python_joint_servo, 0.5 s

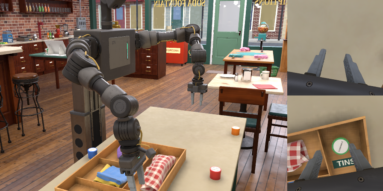R joints 86 54 -121 59 -49 14 -83, 573 -593 92, 18 2 -98, 8 -100 0, 58. L joints 101 33 -126 104 -59 3 69, 504 269 152, 0 0 -100, 100 0 0, 40. Torso joints 823. Base. Camera 1000 -1350 657, -45 85 -26, 88 47 0
right.servo_j([1.508, 0.946, -2.105, 1.026, -0.852, 0.239, -1.448])
right.gripper.move(0.058)
left.servo_j([1.768, 0.569, -2.195, 1.823, -1.033, 0.044, 1.212])
left.gripper.move(0.040)
torso.move(0.823)
base.move(0.000, 0.000, 0.000)

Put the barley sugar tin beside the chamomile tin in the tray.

right.servo_j([1.560, 0.921, -2.009, 1.275, -0.893, 0.037, -1.242])
right.gripper.move(0.063)
